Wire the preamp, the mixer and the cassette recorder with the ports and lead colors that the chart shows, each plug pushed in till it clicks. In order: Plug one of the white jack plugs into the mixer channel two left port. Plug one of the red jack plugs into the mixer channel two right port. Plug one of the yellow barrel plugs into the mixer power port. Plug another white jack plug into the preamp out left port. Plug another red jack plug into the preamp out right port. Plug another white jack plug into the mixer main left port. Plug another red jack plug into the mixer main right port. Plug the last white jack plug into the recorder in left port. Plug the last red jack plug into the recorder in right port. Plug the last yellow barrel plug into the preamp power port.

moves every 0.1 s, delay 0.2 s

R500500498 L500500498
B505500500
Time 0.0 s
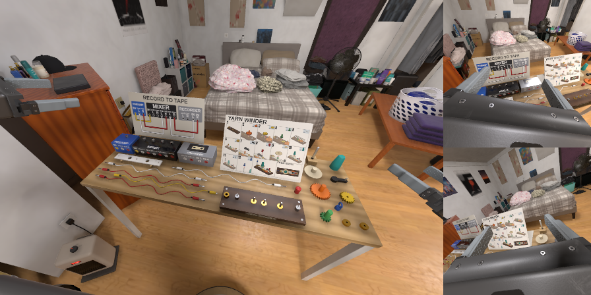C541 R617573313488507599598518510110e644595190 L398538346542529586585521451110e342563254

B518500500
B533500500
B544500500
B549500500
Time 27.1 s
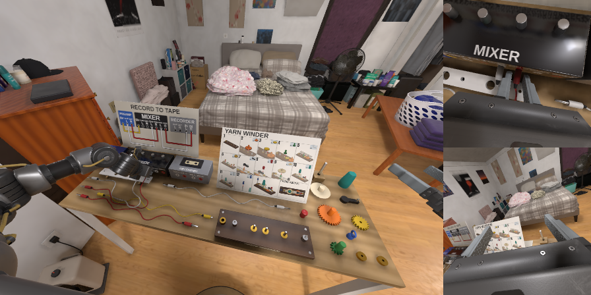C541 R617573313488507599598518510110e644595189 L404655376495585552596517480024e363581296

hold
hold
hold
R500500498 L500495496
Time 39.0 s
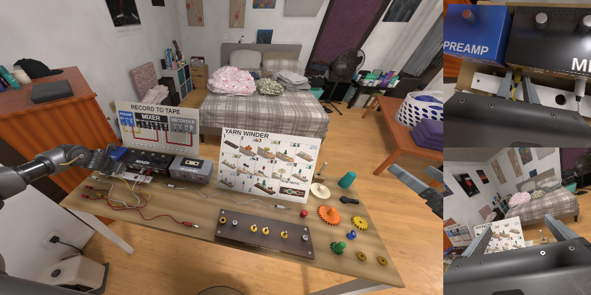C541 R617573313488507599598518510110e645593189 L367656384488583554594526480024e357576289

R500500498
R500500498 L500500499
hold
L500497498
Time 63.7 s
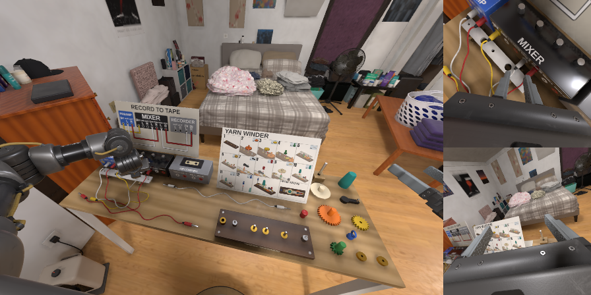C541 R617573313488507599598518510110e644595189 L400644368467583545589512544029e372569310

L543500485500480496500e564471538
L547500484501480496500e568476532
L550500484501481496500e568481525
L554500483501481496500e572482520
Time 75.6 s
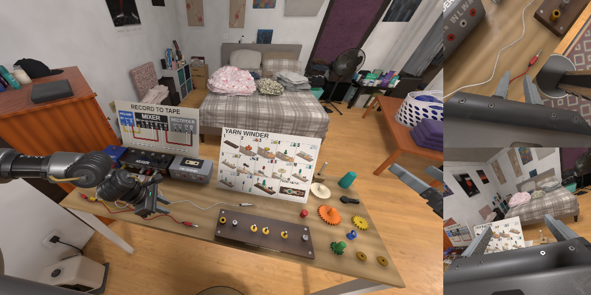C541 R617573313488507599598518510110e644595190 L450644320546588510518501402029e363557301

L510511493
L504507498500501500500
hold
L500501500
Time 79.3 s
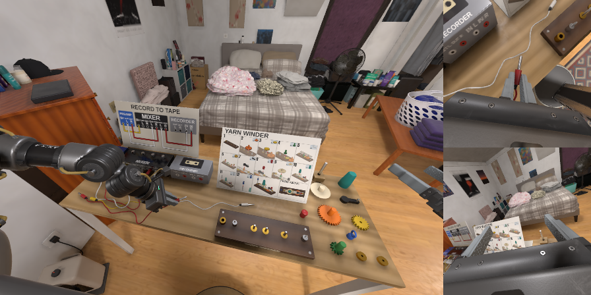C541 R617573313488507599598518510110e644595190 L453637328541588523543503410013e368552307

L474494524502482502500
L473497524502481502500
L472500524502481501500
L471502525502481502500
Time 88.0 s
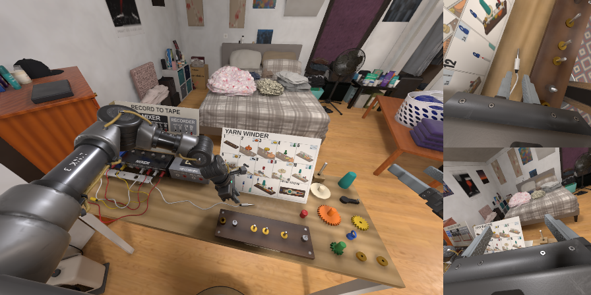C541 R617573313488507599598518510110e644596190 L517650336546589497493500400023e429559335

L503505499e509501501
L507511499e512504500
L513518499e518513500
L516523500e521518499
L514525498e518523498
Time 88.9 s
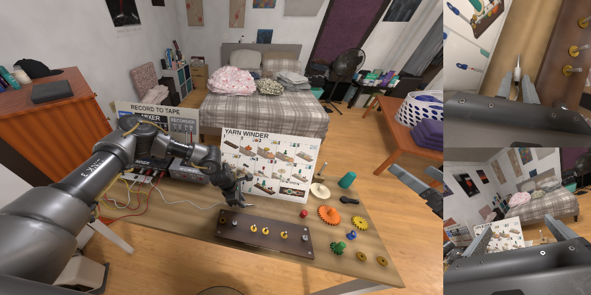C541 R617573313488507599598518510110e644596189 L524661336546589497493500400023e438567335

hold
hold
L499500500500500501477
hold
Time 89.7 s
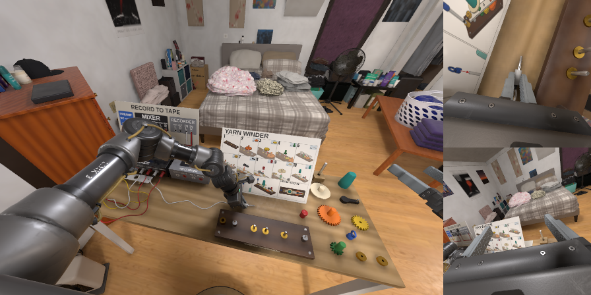C541 R617573313488507599598518510110e644596190 L525663336545589497493500400012e441569334

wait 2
L497494499
L494486500
L489474503500496499500
L484465504500491499500
L481458505500486500500
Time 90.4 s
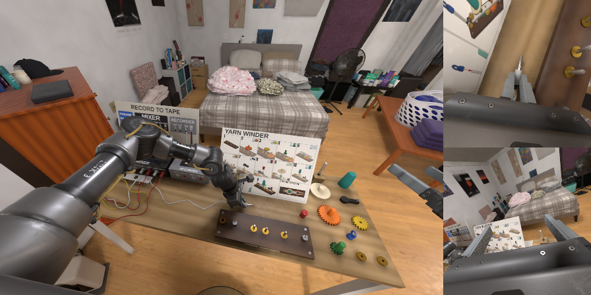C541 R617573313488507599598518510110e644596189 L523659337545589497494500400012e437565335

L479455505500483501500
L477456506500481500500
L476461505500481500500e479470497
L474467504499481500500e482473496
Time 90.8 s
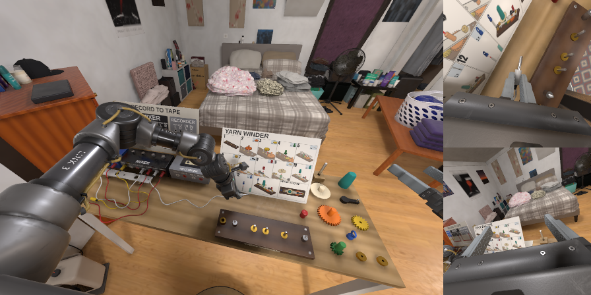C541 R617573313488507599598518510110e644596189 L517644339545589505512500401012e429556335

L472471504500481500500e480474494
L468476504500480500500e478478493
L465481503500481501500e479483493
L464487503500481501500e477486493
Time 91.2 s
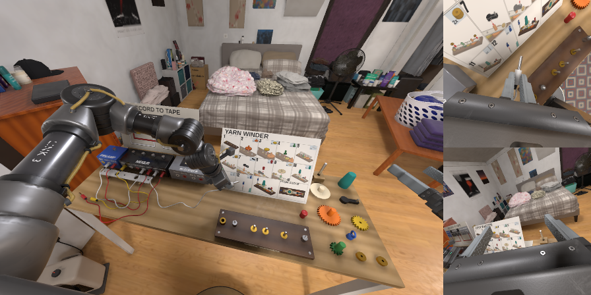C541 R617573313488507599598518510110e644596190 L506629341542589518539500408012e419543333

L462495501500481500500
L461501501500480500500
L460506502500480501500
L461512504500481501500
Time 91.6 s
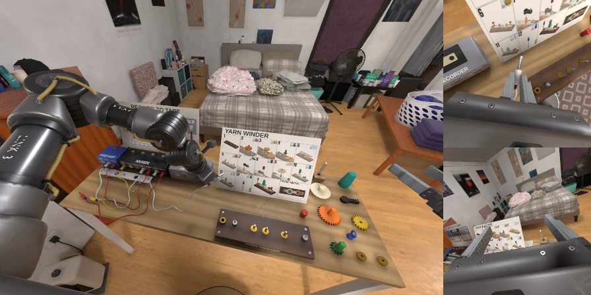C541 R617573313488507599598518510110e644595190 L490623342536589529563500423012e409537330

L463517506500481500500
L466525508500481500500
L469532510500480500500e492521500
L474539512500481500500e499525503
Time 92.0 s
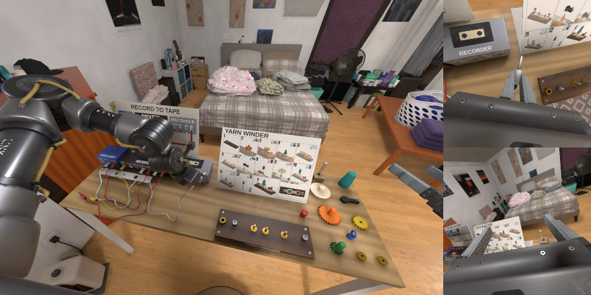C541 R617573313488507599598518510110e644595190 L474627344526589537583499444012e401539328

L478544514500482501500
L485543514500485500500
L492537513500488500500
L497527510
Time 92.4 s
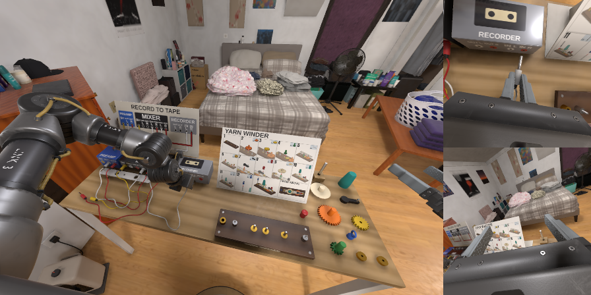C541 R617573313488507599598518510110e644595190 L463643350515589542595499468012e399549328

L500517506501498500500
L501508502
L501503500500500500500
hold
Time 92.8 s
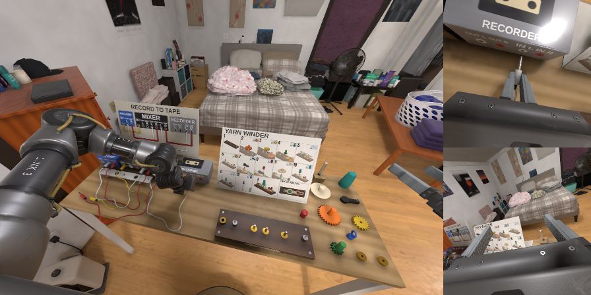C541 R617573313488507599598518510110e644595189 L461655355510589544598500479012e401559329

hold
hold
L500499500
L501499502
L501500504
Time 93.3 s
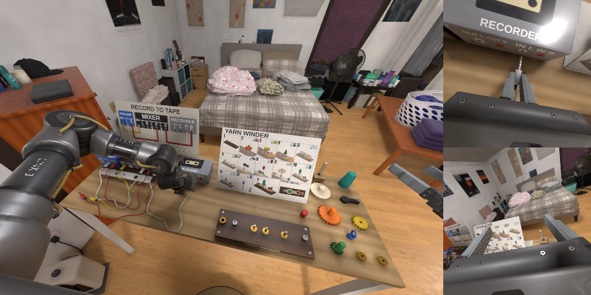C541 R617573313488507599598518510110e644595190 L461656355510589544598500479012e401560329

L501500505
L501500505
L501500505
L501500505
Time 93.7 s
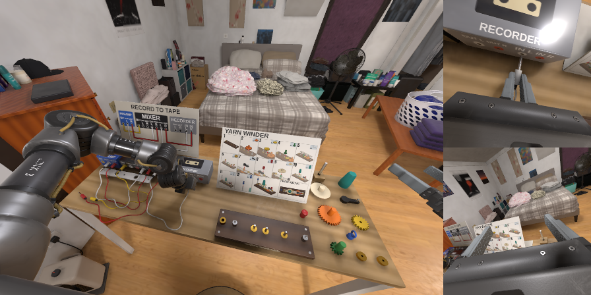C541 R617573313488507599598518510110e644595190 L461656357510589544598500479012e401560329

L501500504
L501500505
L501500505
L501500505
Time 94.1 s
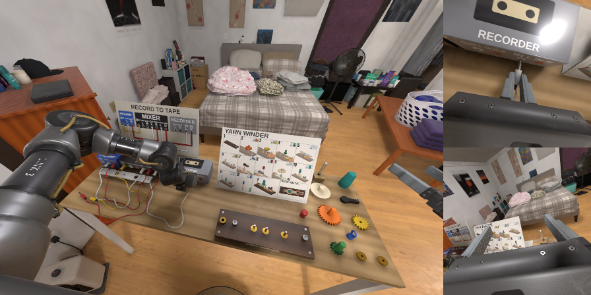C541 R617573313488507599598518510110e644595190 L462656359510589544598500479012e402560329

L501500506
L501500506
L501500506
L501500507
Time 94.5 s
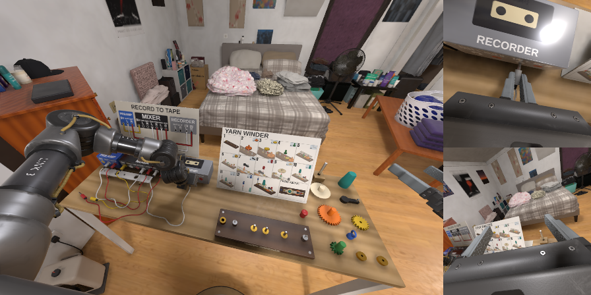C541 R617573313488507599598518510110e644595190 L462656361510590543598500479012e402560330

L502501508
L502501509
L502501511e504499502
L502500510e504498502
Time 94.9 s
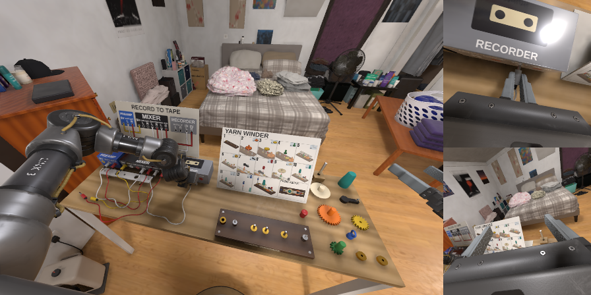C541 R617572313488507599598518510110e644595190 L463656364510590543598500479012e403560330

L502500509
L502500508
hold
hold
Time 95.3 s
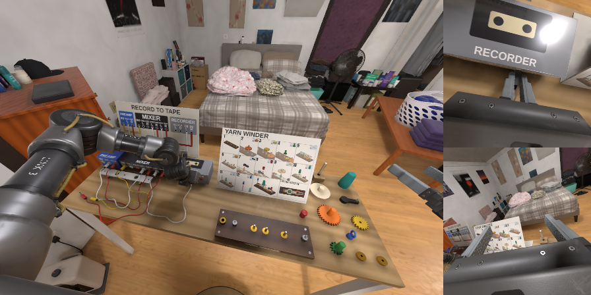C541 R617573313488507599598518510110e644596190 L463656365510590543598500479012e404559330

hold
L500500504
L500500500502500499515
L500500499502500499511
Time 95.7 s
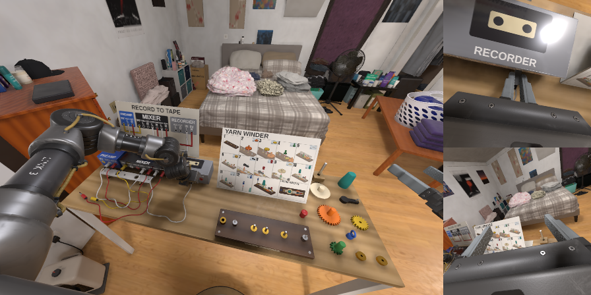C541 R617573313488507599598518510110e644596190 L463656365509590542598500479012e404559331

hold
L499500498501500500500
hold
hold
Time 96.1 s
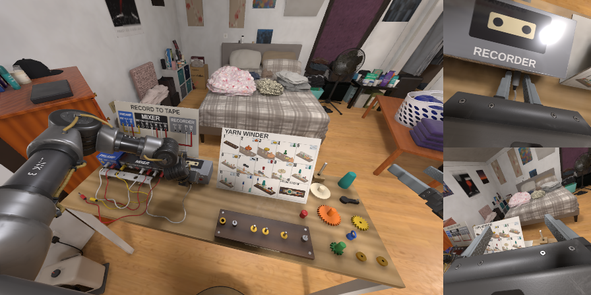C541 R617573313488507599598518510110e644596189 L463656365510589543598499479023e403560329

hold
L499494497
L497486493
L490476488500498500500
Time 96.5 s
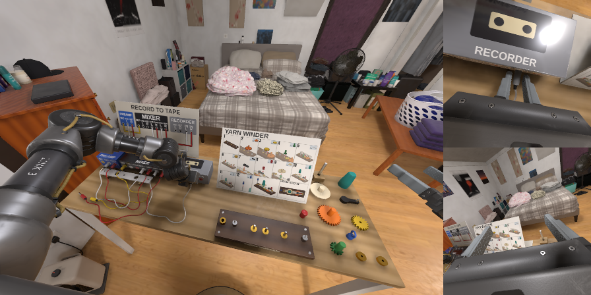C541 R617573313488507599598518510110e644596189 L463656365510589544598499479023e403560330

L480472484500495501505
L465477484501493501500
L452486485501491500500e464488483
L445495486500490500500e459494478
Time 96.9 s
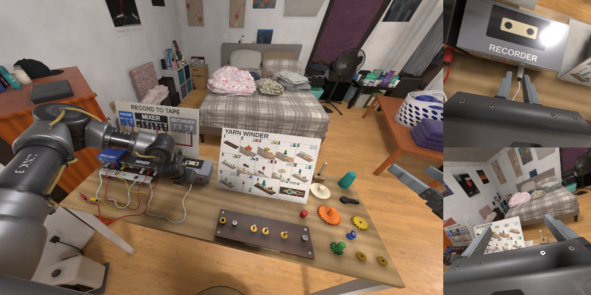C541 R617573313488507599598518510110e644596189 L459647361508589544598500482023e399553328

L443499488501489500500e459497475
L443500488501488501500e460502472
L443500488501487501500e461504470
L443501488501486501500e464503469
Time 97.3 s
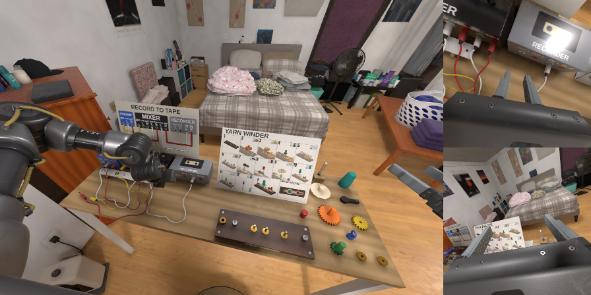C541 R617573313488507599598518510110e644596189 L438643355502589546600500496028e383550319

L443502488501486500500e465502467
L444501489501486500500e467506462
L443500488501485501500e468512462
L443500488501485501500e472510461
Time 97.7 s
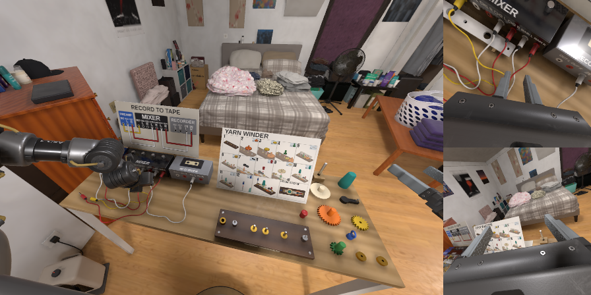C541 R617573313488507599598518510110e644596189 L414644350492588547599500516028e366551305

L444501488501486501500e476506462
L443501488501486501500e478505462
L443501487501487501500e481504462
L443500487501487500500
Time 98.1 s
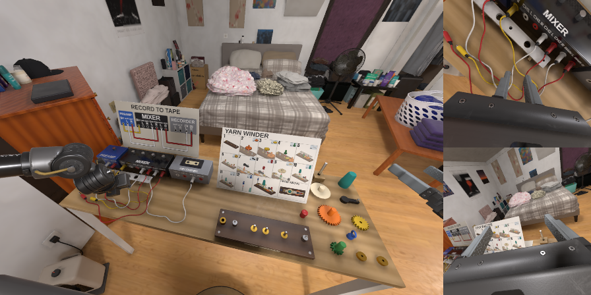C541 R617573313488507599598518510110e644596190 L390644346482587545593500536028e353554287

L444500488501488500500
L445501488501489501500
L446503489501490501500
L451507493501492500500
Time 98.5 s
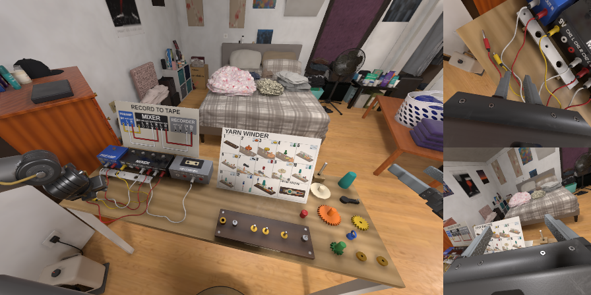C541 R617573313488507599598518510110e644596190 L366644341474587542585500553028e345557269

L460511497501494500500
L475512501501496501500
L488512502
L496508502
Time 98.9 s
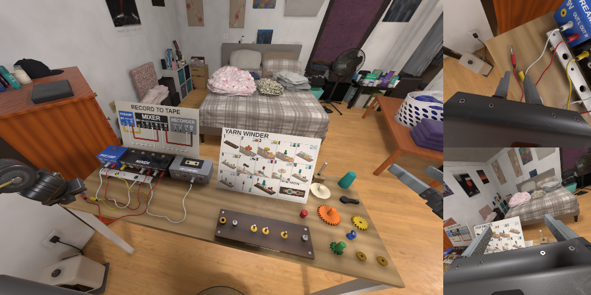C541 R617573313488507599598518510110e644596190 L345647338469586539578500563028e343558259

L499504500500500500500
hold
hold
hold
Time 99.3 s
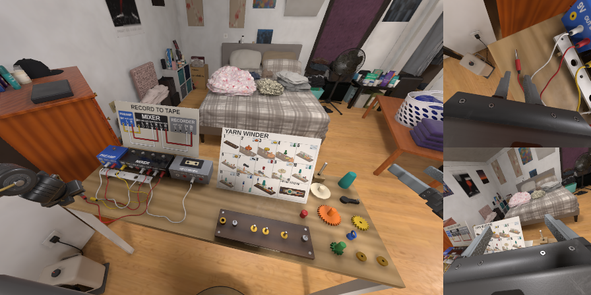C541 R617573313488507599598518510110e644596189 L342650338467586539577500564028e343558260

hold
hold
L498504503
L495510506500499500500
L492518510
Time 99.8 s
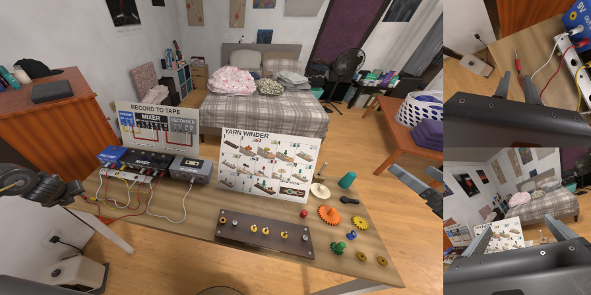C541 R617573313488507599598518510110e644596190 L342651339467586539577500564028e343558261

L490523512500498500500
L490522511
L492518508
L495513504
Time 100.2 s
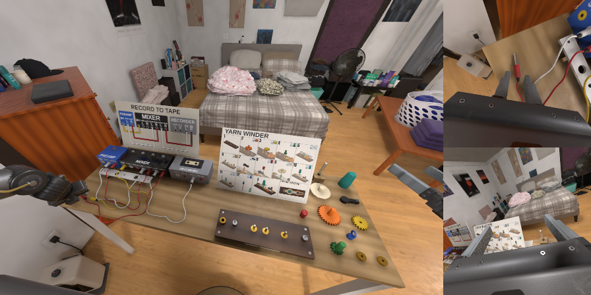C541 R617573313488507599598518510110e644596189 L339658344467586538575500566028e345559267

L497508502
L499504501
hold
hold
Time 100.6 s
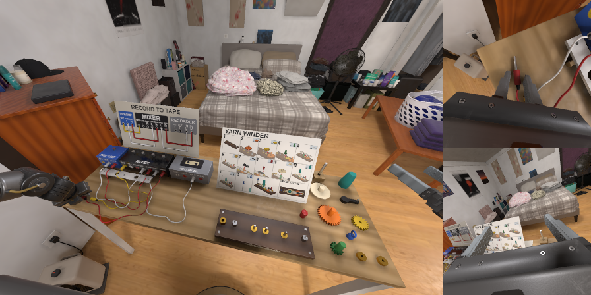C541 R617573313488507599598518510110e644596190 L336663346466586538575500566028e347561273

L500500498500500500472
hold
hold
hold
hold
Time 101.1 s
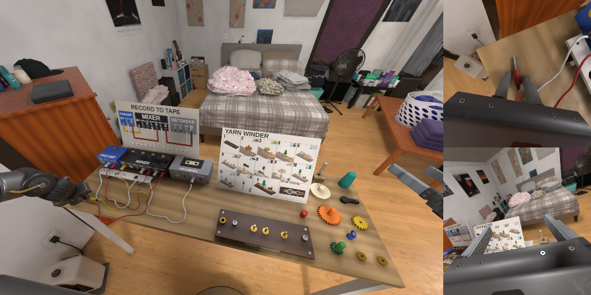C541 R617573313488507599598518510110e644596190 L336663346466586538575500566027e347561273

hold
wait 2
L504495500
L510489500
L518480500501502500500
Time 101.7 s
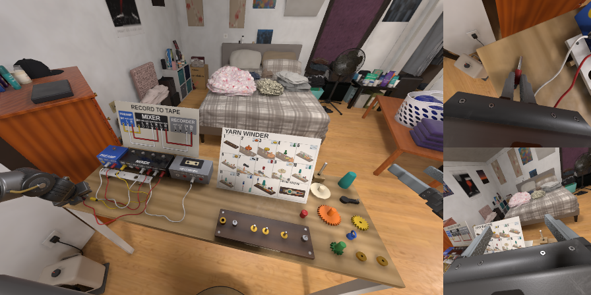C541 R617573313488507599598518510110e644596190 L337663346466586538575500566013e347561273

L526472501500504500500
L532466501500505499500
L535462502500506499500
L537461502500507500500
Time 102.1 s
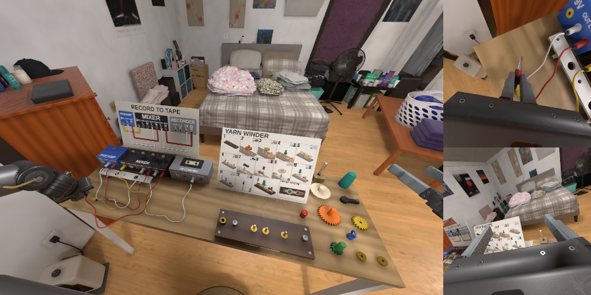C541 R617573313488507599598518510110e644596190 L345653346468586540578500563013e346559270

L539462501500508500500
L542465501500509500500
L544468502499510499500
L547472502499510499500
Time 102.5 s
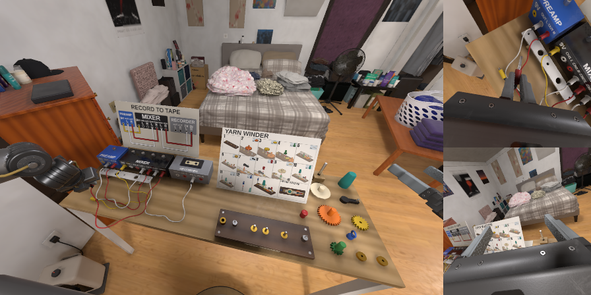C541 R617573313488507599598518510110e644596190 L361637347473586543584499554013e345556269

L551477502500511500500
L553483502500511500500e516486534
L554487502499511499500e518487537
L555491501499511499500e522484539
